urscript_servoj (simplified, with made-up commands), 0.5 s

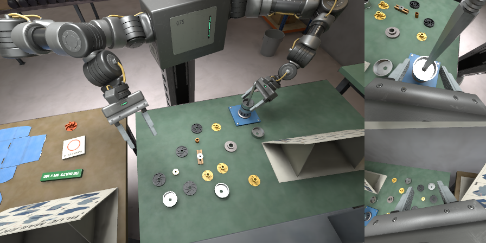R joints 139 64 -118 125 -62 -8 -40, 549 -367 350, 70 13 -71, 18 -98 0, 61. L joints 96 51 -121 120 -27 15 -120, 417 160 98, -10 -70 -71, -99 14 0, 76. Torso joints 675. Base. Camera 845 -352 790, -55 20 -81, 41 91 -5
right: servoj([2.4245, 1.1110, -2.0657, 2.1826, -1.0862, -0.1454, -0.6933])
right: rq_move(115)
left: servoj([1.6719, 0.8915, -2.1189, 2.0943, -0.4662, 0.2541, -2.1020])
left: rq_move(78)
set_torso([0.675])
set_base([0.000, 0.000, 0.0000])

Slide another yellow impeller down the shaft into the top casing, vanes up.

right: servoj([2.3930, 1.0849, -2.0658, 2.1901, -1.0680, -0.1772, -0.6682])
right: rq_move(177)
left: servoj([1.6967, 0.9236, -2.1155, 2.1064, -0.4814, 0.2693, -2.0908])
set_base([0.000, 0.000, 0.0001])
